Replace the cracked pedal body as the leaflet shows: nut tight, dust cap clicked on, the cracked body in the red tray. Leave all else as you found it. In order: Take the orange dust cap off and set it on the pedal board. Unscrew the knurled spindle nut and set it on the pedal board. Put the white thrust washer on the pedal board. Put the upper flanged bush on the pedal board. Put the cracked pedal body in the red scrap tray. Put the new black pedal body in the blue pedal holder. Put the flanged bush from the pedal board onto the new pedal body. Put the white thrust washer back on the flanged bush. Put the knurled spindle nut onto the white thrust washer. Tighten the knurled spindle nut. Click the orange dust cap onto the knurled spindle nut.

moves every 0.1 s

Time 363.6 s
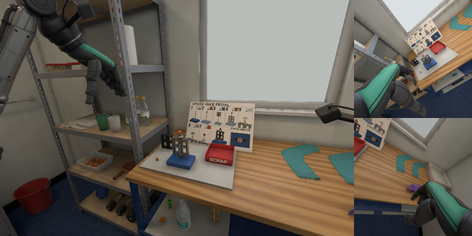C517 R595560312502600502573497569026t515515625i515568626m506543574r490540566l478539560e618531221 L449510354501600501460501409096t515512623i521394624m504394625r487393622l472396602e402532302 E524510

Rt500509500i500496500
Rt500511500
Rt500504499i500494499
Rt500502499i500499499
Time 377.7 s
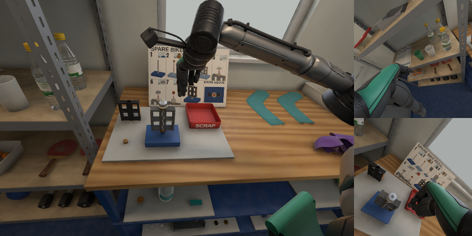C538 R509554353499600504491496600000t508549621i519543623m506544575r490540566l479539560e593527310 L367502269500600501547501412096t515512623i521394624m504394625r487393622l472396602e379524200 E472532

R553507499500499500500t505499501i501503501m500500499l500500499
R550515499m500500497r500500498l500500498
R544526498t504498501i501504502r500500497l501500497
R537536498m500500497r500500497
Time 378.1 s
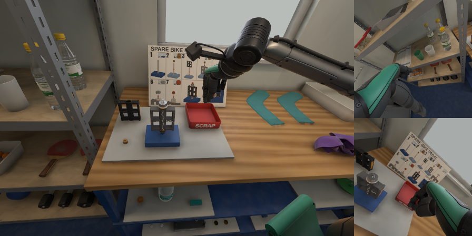C538 R527558353499600504490496599000t509550621i520543623m506544573r490540565l478539558e609532293 L367502269500600501547501412096t515512623i521394624m504394625r487393622l472396602e379524200 E472532

R529544499i501504502m500500497r500500497l501501498
R523548500t503497501m500500497r500501498l500501498
R520551499e511504478
R519551499t502495502i500506502m500500501r500500501l500500501e510505480
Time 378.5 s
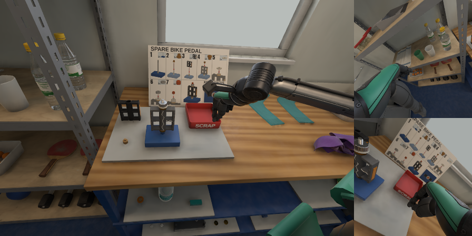C538 R539577352500600503490497599000t509549621i520544623m506544569r490541561l479540555e616534281 L367502269500600501547501412096t515512623i521394624m504394625r487393622l472396602e379524200 E472532

R517548499m500500502
R514544499m500500503r500500502l500499502
R509535499r500500502
R505525500i501505502l500500501
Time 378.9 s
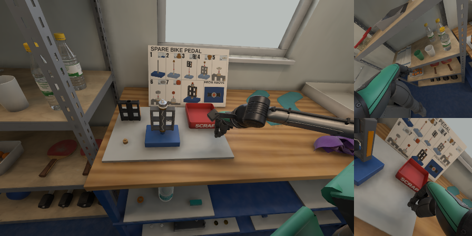C538 R545596352500600503490497599000t509548621i520545624m506544571r490541563l478539557e618534277 L367502269500600501547501412096t515512623i521394624m504394625r487393622l472396602e379524200 E472532

R501517500t502496501m500500501
R500512500r500500501l501500501
R500506500t502499500i501501500
R500502500t502501500i501498500m500500498r500500499l500500499
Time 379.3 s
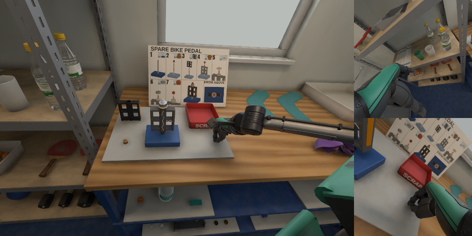C538 R546603352500600503490497599000t509545622i521549625m506544572r490541565l479539558e617534278 L367502269500600501547501412096t515512623i521394624m504394625r487393622l472396602e379524200 E472532

Rt502505499i501494498m500500497r500500497l500500498
Rt502501500i500499500m500500497l500500497
Rt502499501i499502501m500500498r500501497l500501498
Ri498503501m500499500r500501500l500501500
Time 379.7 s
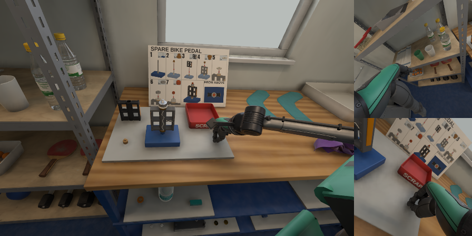C538 R546603352500600503490496599000t510546622i522547625m506544569r490541562l479539556e617534278 L367502269500600501547501412096t515512623i521394624m504394625r487393622l472396602e379524200 E472532

Ri499501500m500500501r500500501l501500501
Rt502502500i500499500r500500501
Rm500500499r500500499l500500499
Rl500500499
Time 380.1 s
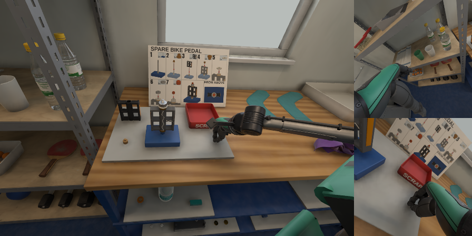C538 R546603352500600504490496599000t510547622i521548625m507544569r490541561l479540556e617534278 L367502269500600501547501412096t515512623i521394624m504394625r487393622l472396602e379524200 E472532

hold
E500505
E500526
Rr500500499 E500559
E500592
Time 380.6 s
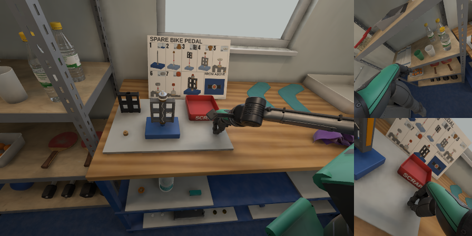C543 R546602353500600504490496599000t510547622i521548625m507543569r490541561l479540555e617533279 L367500270500600501547501412096t515512623i521394624m504394625r487393622l472396602e379522201 E472536

E500613
E500615
E500596
E500562
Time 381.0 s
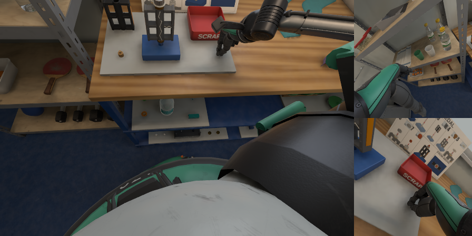C569 R546594361500600504490496599000t510547622i521548625m507543569r490541561l479540555e617525287 L367493278500600501547501411096t515512623i521394624m504394625r487393622l472396602e378515209 E472562

hold
hold
hold
hold
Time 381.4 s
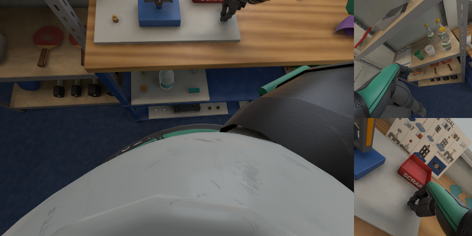C575 R546593363500600504490496599000t510547622i521548625m507543569r490541561l479540555e617524289 L367492280500600501546501411096t515512623i521394624m504394625r487393622l472396602e378514212 E472569

hold
hold
hold
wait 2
L504504498499501496500e499500496
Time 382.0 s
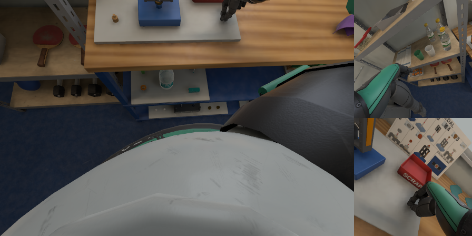C575 R546593363500600504490496599000t510547622i521548625m507543569r490541561l479540555e617524289 L367492280500600501546501411096t515512623i521394624m504394625r487393622l472396602e378514212 E472569

L510510496497502492500e499499491
Re500498500 L516517493495503486500e501500484
L520522491494503482500e500504484
L522525490494504480500e499509484
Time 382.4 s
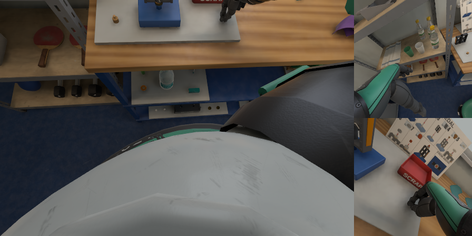C575 R546594363500600504490496599000t510547622i522549625m507543569r490541561l479540555e617524290 L375500277520598494541486410096t515512623i521394624m504394625r487393622l472396602e378514207 E472569

Rt501500500 L521525491494504480500e500510486
Rt501500499 L517520492495503484500
L512513495496502488500
L507506497
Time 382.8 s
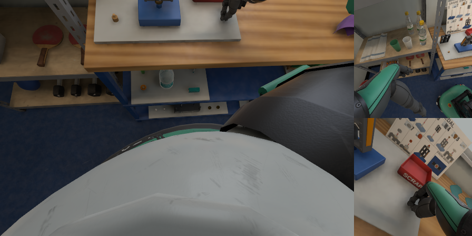C575 R546593363500600503490496599000t510546621i521548625m507543569r490541561l479540555e617524289 L382506274539591486533472410096t515512623i521394624m504394625r487393622l472396602e378517202 E472569

hold
Rt502501500
hold
hold
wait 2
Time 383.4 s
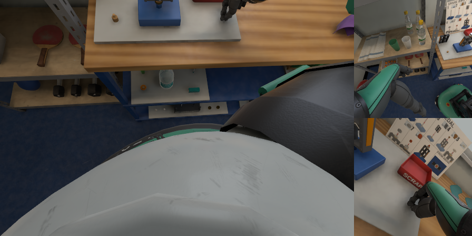C575 R546593363500600503490496599000t510546621i521548625m507543569r490541561l479540555e617524289 L382507274539591486533472410096t515512623i521394624m504394625r487393622l472396602e378517201 E472569

R497499500501497503500
R494497501502494507500t502496501i500503501m500500501r500500501
R492495502504492510500t502486502i499512503m500500503r500499503l500500502
R490493502505491511500t502481502i498518502m500500505r500498503l501499503
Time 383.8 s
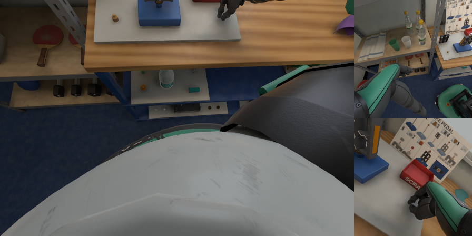C575 R543592363491599506484493598000t511541622i521552626m507543570r490541562l479540556e618524286 L382507274539591486533472410096t515512623i521394624m504394625r487393622l472396602e378517201 E472569

R489491501506489512500t501484501i497516501r500499503
R489489501507489513500t501492501i497509499r500500502l500500502
R490487500509489514500t501497500i498504499
R491485498509489514500t501499500i498501499r500501501l500500501
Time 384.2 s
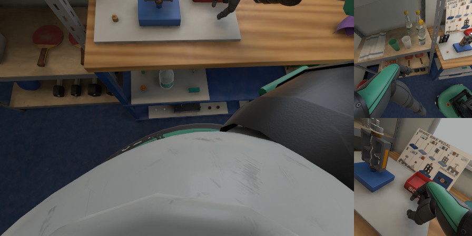C575 R537587364470594514470477592014t513526624i518567626m506543574r490540565l479539559e620523281 L382507274539591486533472410096t515512623i521394624m504394625r487393622l472396602e378517201 E472569

R493483497510489513500t501500500
R495482496510489513500r500500501
R496481495510490512500t501500501i499500500
R497481494511491511500
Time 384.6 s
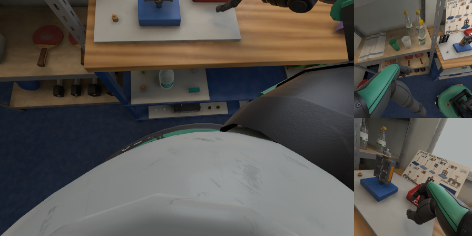C575 R535580363454587520463461584014t513526624i516568626m507543574r490540566l479539559e621520275 L382507274539591486533472410096t515512623i521394624m504394625r487393622l472396602e378517201 E472569

R498481492511491511500t502500500i499500499
R500482491511491511500
R501482489512491510500t501500500e499487494
R502482487513491510500e500490492
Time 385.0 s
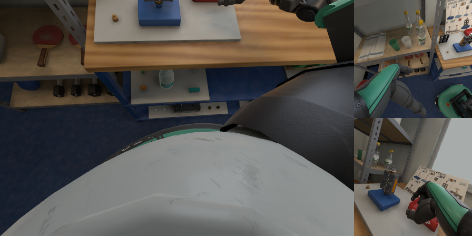C575 R534572359439575527459442571014t515526624i516567625m507543574r490540566l479539559e621516271 L382507274539591486533472410096t515512623i521394624m504394625r487393622l472396602e378517201 E472569

R504482484513491510500e500494490
R505484482513490510500
R506487479514490509500
R506491475514491508500
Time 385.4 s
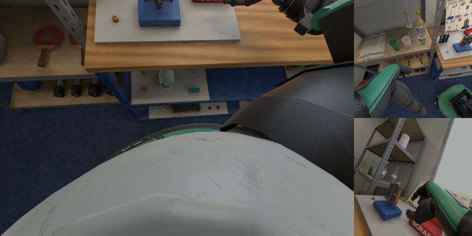C575 R536565351425559532460423549014t515526624i515568625m507543574r490540566l479539559e621514266 L382507274539591486533472410096t515512623i521394624m504394625r487393622l472396602e378518201 E472569

R507498469514491508500
R508505463514490507500
R508516460512490505500
R506524458509492502500e500503497
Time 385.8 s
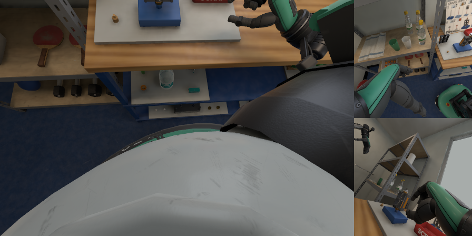C575 R538568335417546531462412529014t515526624i515568625m507543574r490540566l479539559e621514262 L382507274539591486533472410096t515512623i521394624m504394625r487393622l472396602e378518201 E472569

R504530460505493500500e500504500
R503532462502494499500e500504504
R503534465500496497500e500502506
R503535467499497495500e500503507
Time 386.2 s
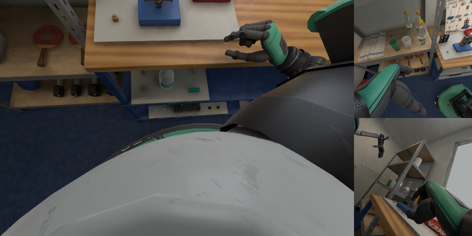C575 R540580320416547528459412524014t515526624i515568625m507543574r490540566l479539559e621515262 L382507274539591486533472410096t515512623i521394624m504394625r487393622l472396602e378517201 E472569

R504537467498497493500e500499512
R505539468497498492500e498497526
R506540471496499491500e497496534
R507541475495500489500e495500536
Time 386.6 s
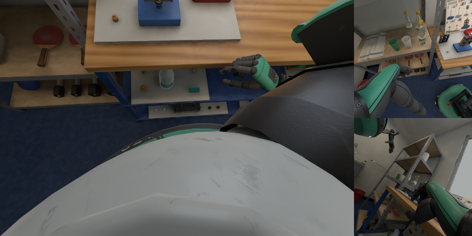C575 R542597307421557524449418526014t515526624i515568625m507543574r490540566l479539559e621515271 L382507274539591486533472410096t515512623i521394624m504394625r487393622l472396602e378518201 E472569

R509542478495500487500e494503535
R511545481495501486500e493508534
R512543487495501486500e493512528
R513542491495502485500e493512524
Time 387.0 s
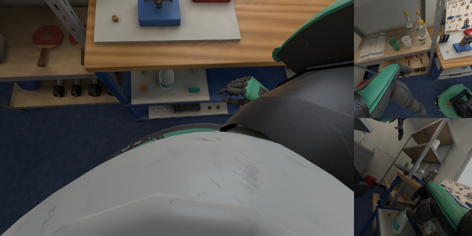C575 R547615300434572521435431532014t515526624i515568625m507543574r490540566l479539559e618518285 L382507274539591486533472410096t515512623i521394624m504394625r487393622l472396602e378517201 E472569

R516543495495502483500e494512518
R518545497495503482500e495514514
R519545500494503482500e495514512
R519543501494503483500
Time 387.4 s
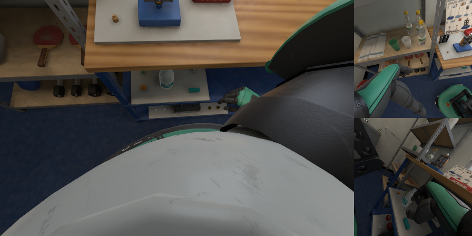C575 R555635299454587517422451540014t515526624i515568625m507543574r490540566l479539559e616524292 L382507274539591486533472410096t515512623i521394624m504394625r487393622l472396602e378518201 E472569

R520542503494503483500
R521542504494503482500
R521541505493503482500
R522539505493503482500
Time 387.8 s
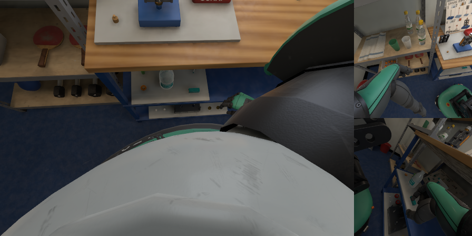C575 R563651300474596511416472546014t515526624i515568625m507543574r490540566l479539559e613531296 L382507274539591486533472410096t515512623i521394624m504394625r487393622l472396602e378518201 E472569

R522537505493503483500
R520534504493503484500
R515527503494503487500
R510518501495502491500
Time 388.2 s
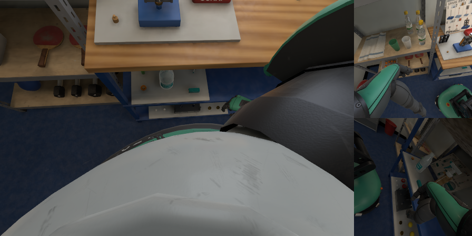C575 R573666302497600501414497552014t515526624i515568625m507543574r490540566l479539559e611537299 L382507274539591486533472410096t515512623i521394624m504394625r487393622l472396602e378518201 E472569

R506509500
hold
R501499500500500499500
R500499501
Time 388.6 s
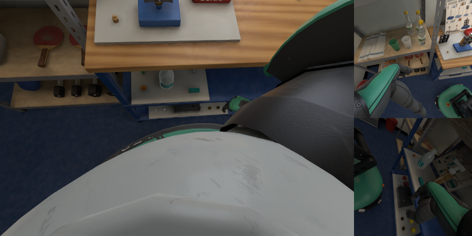C575 R574668302499600499415500552014t515526624i515568625m507543574r490540566l479539559e610538299 L382507274539591486533472410096t515512623i521394624m504394625r487393622l472396602e378518201 E472569

hold
hold
hold
R499500500
R496502500500498501500
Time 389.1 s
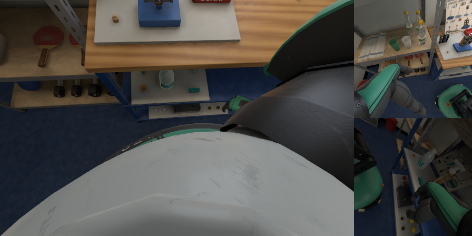C575 R574668302499600499414500552014t515526624i515568625m507543574r490540566l479539559e610538300 L382507274539591486533472410096t515512623i521394624m504394625r487393622l472396602e378518201 E472569

R490505500500495502500
R484509500499491503500
R478513499499487504500e493517504
R474517498499484505500e491522504
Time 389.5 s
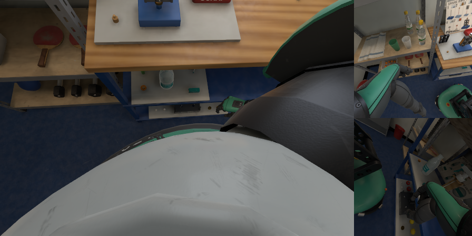C575 R566672302495600498408496539014t515526624i515568625m507543574r490540566l479539559e608542301 L382507274539591486533472410096t515512623i521394624m504394625r487393622l472396602e378517201 E472569

R470521494499482504500e489526503
R467523494499482504500e487529501
R468526492500482502500e485531499
R470529491500483501500e484533496
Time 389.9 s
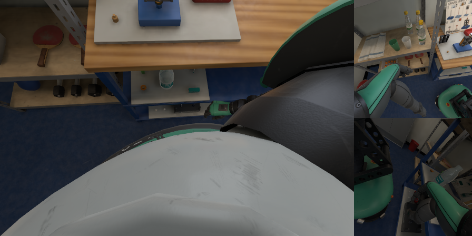C575 R555681299491600495402492517014t515526624i515568625m507543574r490540566l479539559e603554302 L382507274539591486533472410096t515512623i521394624m504394625r487393622l472396602e378517201 E472569

R472530491501484500500e483533493
R475529491502486499500e484532490
R478528492503489498500e485529488
R483527492503492497500e486527487
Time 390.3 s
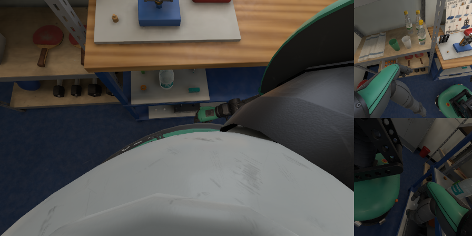C575 R544693296493600496400493497014t515526624i515568625m507543574r490540566l479539559e596567298 L382507274539591486533472410096t515512623i521394624m504394625r487393622l472396602e378517201 E472569

R487524493503494496500e487522487
R490520494502496496500e489518487
R493515495502497497500e492514488
R496511497502498498500e495510491
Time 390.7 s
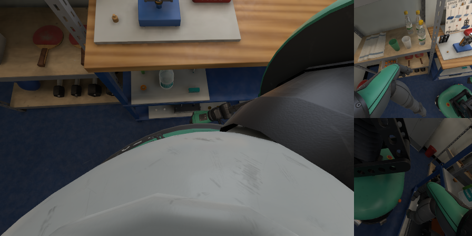C575 R540702293499600499401499490014t515526624i515568625m507543574r490540566l479539559e591575293 L382507274539591486533472410096t515512623i521394624m504394625r487393622l472396602e378517201 E472569

R498506499
R499502499
hold
hold
hold
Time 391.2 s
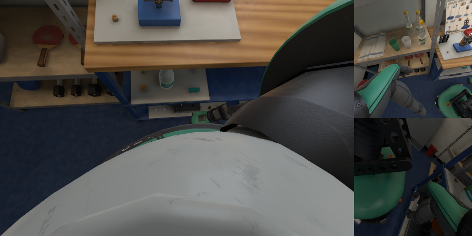C575 R539703293499600500401499489014t515526624i515568625m507543574r490540566l479539559e590577292 L382507274539591486533472410096t515512623i521394624m504394625r487393622l472396602e378517201 E472569

R500500500500500499500
R500502499 L500503501e500504502
R501509499e501509499 L500510501499500499500e498515508
R501517498e502518500 L499519502e496527512
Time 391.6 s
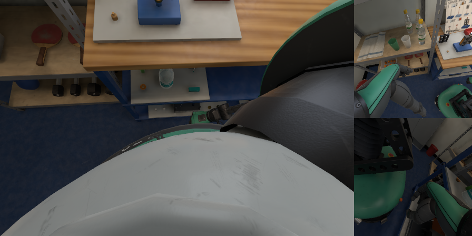C575 R540704292500600500401500490014t515526624i515568625m507543574r490540566l479539559e590576291 L383507274540591486533472410096t515512623i521394624m504394625r487393622l472396602e378518202 E472569

R501525498499500500500e501525501 L498526502e495533510
R500529499e498528500 L499530502e496531503
R501527499e499527500 L500527501e497526499
R500522499e502523502 L500522499e497523501
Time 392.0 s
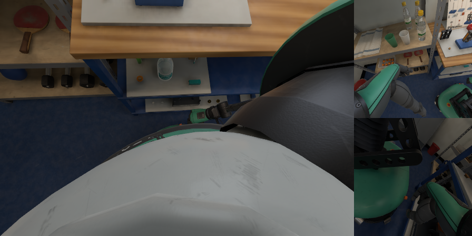C577 R543704286500600499401500490014t515526624i515568625m507543574r490540566l479539559e593576286 L385508271540590485532471410096t515512623i521394624m504394625r487393622l472396602e379519199 E472569

R500521500e503522503 L500520499e497522501
R500521501e503522503 L500520499e497522501
R499520502e504521503 L501519499e497522501
R499515503e507518504 L501514498e497521505
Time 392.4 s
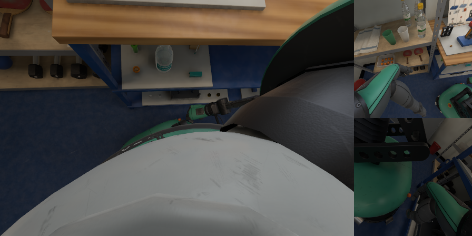C579 R545701282500600499400500491014t515526624i515568625m507543574r490540566l479539559e596573282 L387505266540591485532471410096t515512623i521394624m504394625r487393622l472396602e380517196 E472569

R498508503501500500500e507511504 L502506497501500500500e497515506
R499502503e505504502
Re501500500
hold
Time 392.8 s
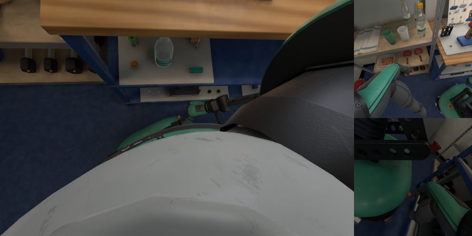C579 R546698281501600500400501491014t515526624i515568625m507543574r490540566l479539559e600572281 L388501264540591486532472409096t515512623i521394624m504394625r487393622l472396602e379517196 E472569

hold
hold
hold
L500500500
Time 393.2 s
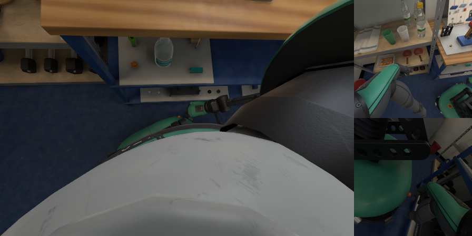C579 R546698281500600500400500491014t515526624i515568625m507543574r490540566l479539559e599572281 L388501264540591486532472409096t515512623i521394624m504394625r487393622l472396602e379517196 E472569

hold
R497500499
R490502499500499501500
R482503498500497501500
R478504498500496500500
